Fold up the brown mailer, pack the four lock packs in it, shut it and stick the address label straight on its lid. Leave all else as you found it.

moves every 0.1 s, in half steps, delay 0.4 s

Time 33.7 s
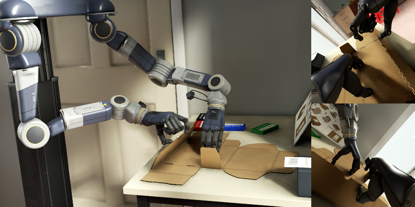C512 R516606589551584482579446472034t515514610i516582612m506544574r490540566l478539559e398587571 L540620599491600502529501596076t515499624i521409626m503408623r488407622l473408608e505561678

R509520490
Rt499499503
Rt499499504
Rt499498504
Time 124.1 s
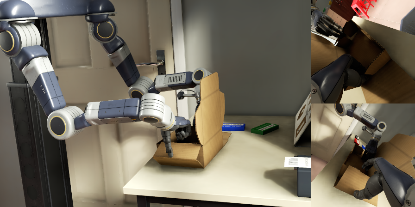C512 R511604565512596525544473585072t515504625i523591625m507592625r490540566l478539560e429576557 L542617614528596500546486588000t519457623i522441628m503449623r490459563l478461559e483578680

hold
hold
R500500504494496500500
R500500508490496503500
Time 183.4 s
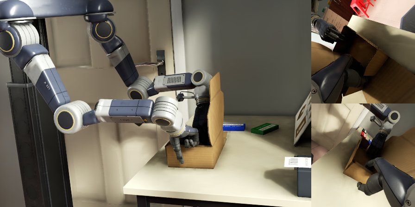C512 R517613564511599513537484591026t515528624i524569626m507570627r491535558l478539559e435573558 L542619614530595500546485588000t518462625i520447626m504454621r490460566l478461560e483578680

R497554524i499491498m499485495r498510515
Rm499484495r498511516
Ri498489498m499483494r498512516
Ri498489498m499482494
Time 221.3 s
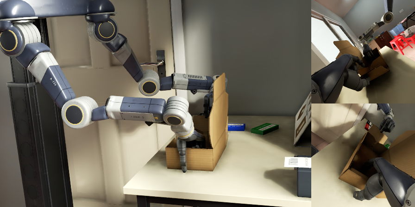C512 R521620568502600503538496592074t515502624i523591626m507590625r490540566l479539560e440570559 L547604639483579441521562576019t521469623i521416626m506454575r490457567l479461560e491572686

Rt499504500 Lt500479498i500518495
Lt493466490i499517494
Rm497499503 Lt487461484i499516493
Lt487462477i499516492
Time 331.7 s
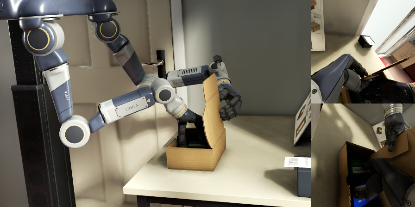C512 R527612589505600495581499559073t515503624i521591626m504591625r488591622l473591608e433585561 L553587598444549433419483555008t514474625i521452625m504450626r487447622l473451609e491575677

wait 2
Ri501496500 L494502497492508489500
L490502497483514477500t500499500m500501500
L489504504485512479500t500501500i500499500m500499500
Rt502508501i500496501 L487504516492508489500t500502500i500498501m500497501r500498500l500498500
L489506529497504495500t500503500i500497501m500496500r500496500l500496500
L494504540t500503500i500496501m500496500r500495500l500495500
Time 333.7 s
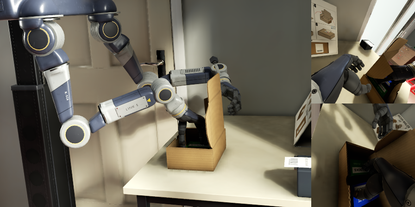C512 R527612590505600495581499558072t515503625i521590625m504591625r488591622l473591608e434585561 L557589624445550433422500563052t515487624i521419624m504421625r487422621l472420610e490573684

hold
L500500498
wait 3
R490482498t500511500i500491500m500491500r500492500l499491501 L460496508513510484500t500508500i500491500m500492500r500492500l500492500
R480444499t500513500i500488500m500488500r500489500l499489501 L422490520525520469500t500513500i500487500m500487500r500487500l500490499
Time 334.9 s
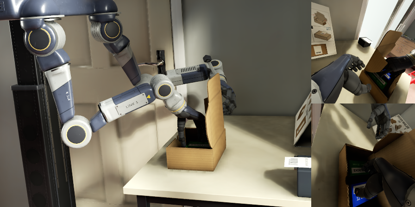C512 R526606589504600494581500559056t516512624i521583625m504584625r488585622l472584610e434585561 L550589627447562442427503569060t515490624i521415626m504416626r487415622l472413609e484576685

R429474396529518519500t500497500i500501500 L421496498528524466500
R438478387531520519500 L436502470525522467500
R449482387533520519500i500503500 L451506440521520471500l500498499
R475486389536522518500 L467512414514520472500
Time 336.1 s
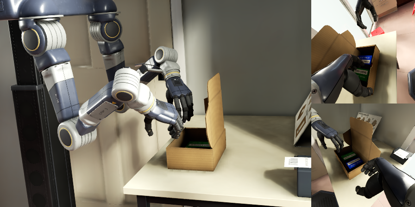C512 R502585543487583554597499525046t515516624i521578625m504578625r488578622l472580609e438583552 L514592605500600500468500595073t515498624i521410626m504409625r487409621l473411609e464585674

R600514471524514502500 L531544484
R584512491520512501500 L515538494
R569510513514510500500 L502534500
R550506542506506499500 L497532504
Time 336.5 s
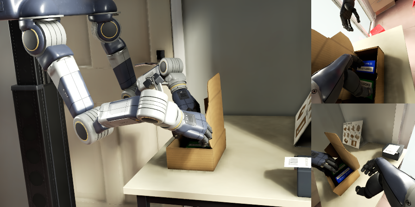C512 R522585531492564576599500511046t515516624i521578625m504578625r488578622l472580609e452575542 L522601591506600503473499596073t515498624i521410626m504409625r487409621l473411609e477582675

R535504564 L498530502
R527504575 L499522504
R526502571500502500500 Li500499500
R518502543 Lt501499501i500499500
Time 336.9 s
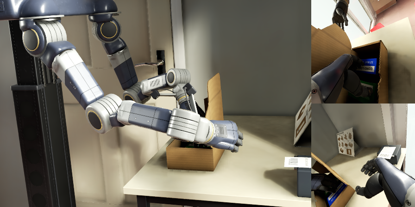C512 R542587528497550586600501503046t515516624i521578625m504578625r488578622l472580609e463566536 L526610588506600502473500596073t515498624i521410626m504409625r487409621l473411609e476582674

hold
R500500500
Lt501498501
R496500501 L499522504502500500500
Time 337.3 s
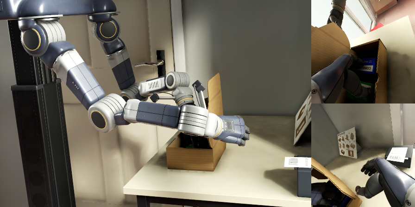C512 R548588543498550587600500502046t515516624i521578625m504578625r488578622l472580609e463568544 L526612588507600501473501596074t514498624i521410625m504409625r487409621l473411609e475583674

R477500503
R457502505500498500500
R447504514 Lt501497500
R452504525
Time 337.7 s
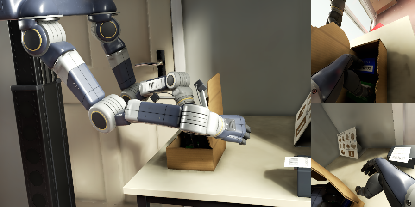C512 R549588545499550587600500501046t515516624i521578625m504578625r488578622l472580609e463569545 L526612588507600501473501596074t514498624i521410625m504409625r487409621l473411609e475583674

R460502536t500498501 Lt502497500i500498500
R469502546t501496501 Lt502496500
R484502554t503494501
R497500556
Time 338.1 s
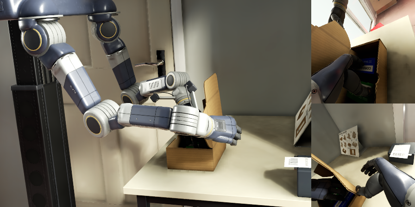C512 R541589546498550587600500502045t515518624i521578625m504578625r488578622l472580609e457574548 L526612588507600501473501596074t514498625i521410625m504409625r487409621l473411609e475583674

R512500556t504494501
R521500550t503496500 Lt502495501
R516498531t503498500
R506500511
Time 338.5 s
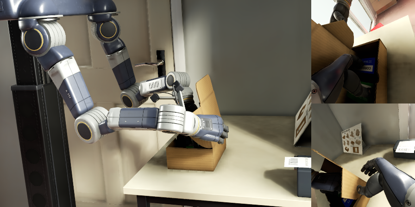C512 R535589555498550586600500502043t512519624i521578625m504578625r488578622l472580609e450579554 L526612588507600501473501596074t515498624i521410625m504409625r487409621l473411609e475583674

Rt502502500
Rt502503500
Rt500501500i500496500m500496500r500495500l500497500 Lm499501500
R504498503500502502500i500495500m500495500l500496500
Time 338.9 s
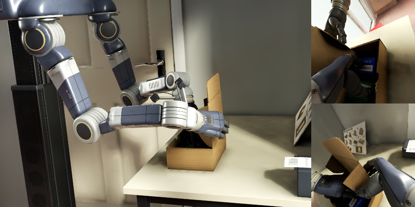C512 R537589564498550587600500503051t515512624i521578625m504578625r488578622l472580609e448580557 L526612588507600501473501596074t515498624i521409625m504409625r487409621l473411609e475583674

R506498503499504506500t499500500i500495500m500495500r500495500l500496500 Lt502494501
R506498503499504506500i500495500m500495500r500494500l500496500 Li500499501m500501500
R506498503501504506500i500495500m500495500r500494500l500496500
R506498501501504506500i500495500m500495500r500494500l500495500
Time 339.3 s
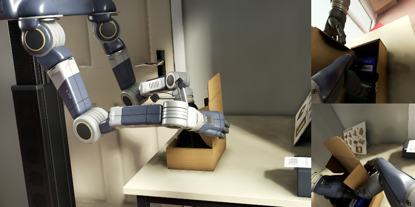C512 R537589564498550587600500503050t516512624i521577625m504577625r488578622l472580609e448580557 L526612588507600501473501596074t515498624i521409625m504409625r487409621l473411609e475583674

R506498501501504506500i500498500m500495500r500494500l500495500 Lt502495500m501500500
R506498503499502506500i500501500m500495500r500494500l500495500
R506498503499502506500i500501500m500495500r500494500l500495500
R504500503501504508500t502511499i500495499m500499499r500498500l500494500 Li500500499
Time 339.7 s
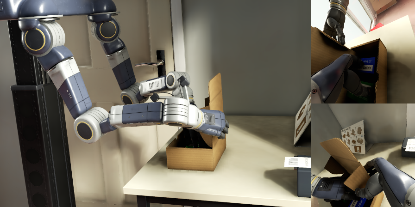C512 R538588565498550587600504500044t514511624i521571625m504570625r488570622l472574609e449580558 L526612588507600501473501596073t515497625i521409626m503410625r487409621l473411609e475583674

R504498503501504508500t503519498i500490498m500499499
R506498503501504506500t503526496i500487497m500497498r500498499 Lt503494500
R506498503501504506500t502519497m500495498r500496498 Lm500499500
R506498501499504506500t501516497i499487497m500492499r500497499l500495500 Lt503494501i500501500
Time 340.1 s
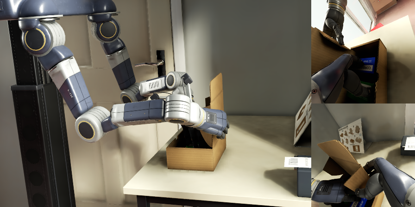C512 R540588565498550587600509498042t513510624i521570626m504565626r488563622l472568609e450580557 L526612588507600501473501596073t515497624i521409626m504410625r487409621l473411609e475583674

R504496501499502506500t500507499i499488497r500498499
Rt500507498i499489496m500494499r500499500 Lt502494501m499499500
R500500498i500492497l501498500 Li500502501
Rt500510497i500490497m500493498l501495500
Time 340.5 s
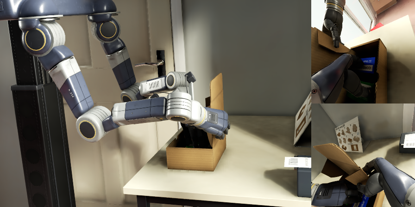C512 R541588565497549587599515495018t515529622i521561624m504563624r488561621l472564609e451579558 L526612588507600501473501596074t515498624i521408625m504410625r487409621l473411609e475583674

Rt500509498i500491498
Rt500510498i500491498r500499500l500495500 Lt502494501i500503501
Rt501512497i500490498m501493499l500496500 Lm500501500
Rt500513496i500490497m501493498l500496500
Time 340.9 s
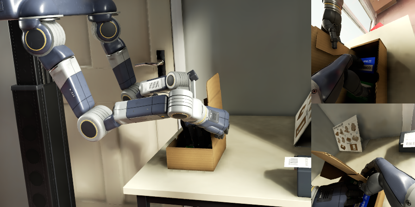C512 R541588566497549587598517494007t515533622i520554622m504556623r488559621l472559609e451579557 L526612588507600502473500596074t515497624i521408625m504409625r487409621l473410609e475583674

Rt500508498i499493498m501494499
hold
Rt500511497i499493497m500494498
Rt500511497i500494498 Li501503500
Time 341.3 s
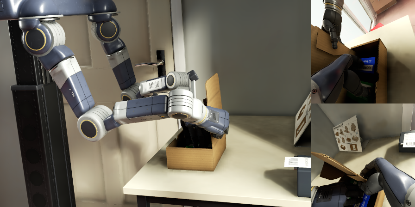C512 R542588565497549587598517493005t514533623i521552624m504554624r488559621l472553610e451579557 L526612588507600501473501596074t515497624i521408626m503409625r487409621l473410609e475583674

Rt500513496i500493497m500494497
Rt500515495i499492497
Rt500516494m501493496 Li500504500
Rt500518494i499490496m501490496l500498500
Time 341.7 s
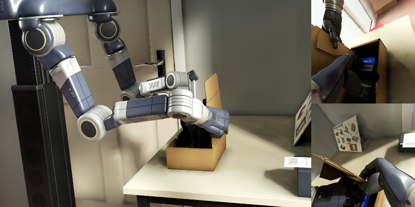C512 R542588565497549587598517493005t514531623i521551624m504553625r488558621l473551610e451579557 L526612588507600501473501596073t515497624i521409626m504409625r487409621l473410609e475583674

hold
Lt502493501
Li500504501
Rt500516495i499492497l501499499
Rt500515496
Rt499514496i500493497
Rt499513497i500494498m500492496
Rt499511497i500496499l499500500 Lt502493500
Rt499509498i499498500m500493497r500501500l499501500
Rt499507498i500499499m500495497 Li500505501
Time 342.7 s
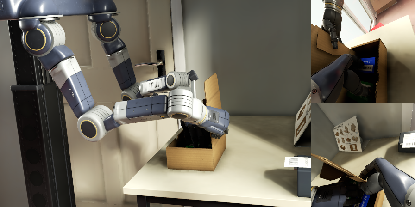C512 R542588565497549587598517493005t514531624i520550625m504552625r488558621l473549609e451579557 L526612588507600501473501596073t515497625i521409625m504409625r487409621l473410609e475583674

Rt500505499m500496498r500501501 Lt501493500
Rt500504499i500500499m500497499r500501501
Rt500505499i500498500 Li500505500
Rt501509498i499496499m501495498r500499500
Rt501511497i499494498m501494497
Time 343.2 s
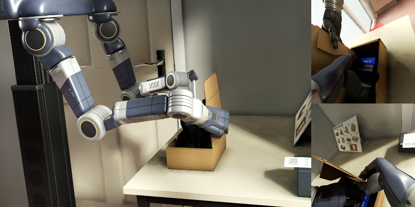C512 R541587565497549587598517493006t514530624i521550625m504552626r488559621l472550609e451579557 L526612588507600501473501596073t515497624i521409625m504409625r487409621l473410609e475583674

R500502502500500498500t500508498i500496499m500496498
R497502506500492484500t500502500i500499500m500499500r500501500 Lt502493501
R495504505499486469500t500499500i500502500m500501500r500502500l500501500
R484506496500488476500t500497500i500503500m500503501r500503500l500503500
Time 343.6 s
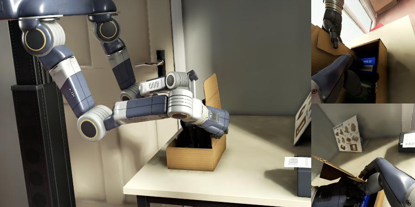C512 R541587565497549587598517494006t514530624i521551625m504553626r488560622l472550609e451579557 L526612588507600501473501596073t515497624i521409625m504409625r487409621l473410609e475583674

R474506484500494488500t500496499i500505500m500505500r500504500l500504500
R470504471t500496499m500504499r500505500l500505500
R472500459t500490499i500516499m500513499r500511500l500518500
R475500450t501481499i500523497m500523497r500517500l500525500 Lt502493501
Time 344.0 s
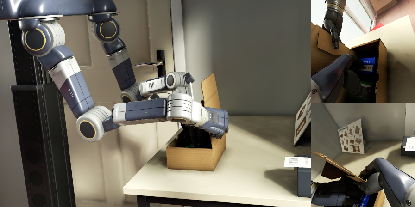C512 R541588566498550587600505499007t514530625i521551626m504552626r488560622l472550609e450579558 L526612588507600501473501596073t515498624i521409625m504409625r487409621l473409609e475583674

R479500442t501478500i499532495m501528496r500523500l499525501 Li500505501
R482498434t501488500i499526495m501525496r500514500l500518500 L499522504
R488494431498498500500t500498500i500511499m500509500r500507500l501509500
R519486444496494499500i500497502m500499502l501504500
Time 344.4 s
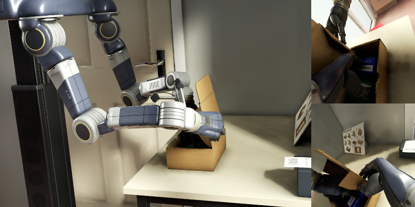C512 R535589560499550587600500501023t514523624i521562627m504562626r488566622l472558609e448580556 L526612588507600501473501596073t515497624i521409625m504409625r487409621l473409609e475583674

R552478464496488501500i500492504m500494503l500503500
R576472479494486501500
R587468487492486499500
R580470492492488499500t500501501
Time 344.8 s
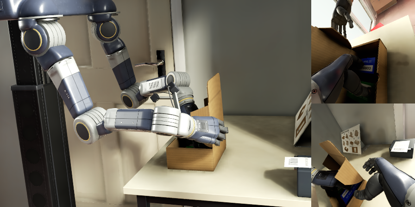C512 R531588546499550586600500502072t515505624i521594622m504592623r488586622l472585610e451578551 L526612588507600501473501596073t515497625i521409626m504409625r487409621l473409609e475583674

R568476494492490499500
R559480495494492499500
R537486498496496499500 Li500504500
R512496500
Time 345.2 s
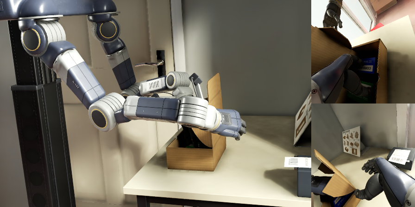C512 R546583540490553584599500512064t515507624i520586626m504586626r488586622l472588610e466564540 L526612588507600501473501596073t515497625i521410626m504409625r487409621l473409609e475583674

hold
hold
hold
hold
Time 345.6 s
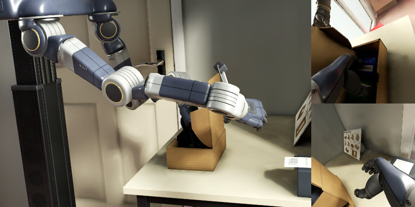C512 R558578538484557581598500519062t515508625i520586626m504586626r488586622l472588610e477547532 L526612588507600501473501596073t515497625i521410626m504409625r487409621l473409608e475583674

hold
R501500504
Lt501493500
R500500502
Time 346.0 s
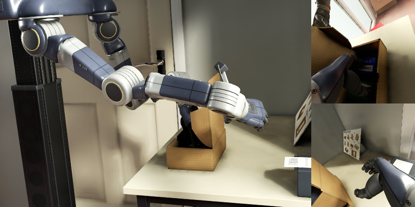C512 R558578538485557581598500518062t515508625i520586626m504586626r488586622l472588610e477547532 L526612588507600501473501596073t515497625i521410625m504409625r487409621l473409608e475583674

hold
hold
Rt500499500i501501500
Rt500491500i501511498m500505499r500502500l500501499
Rt499476496i500526492m500518496r500513498l500506498
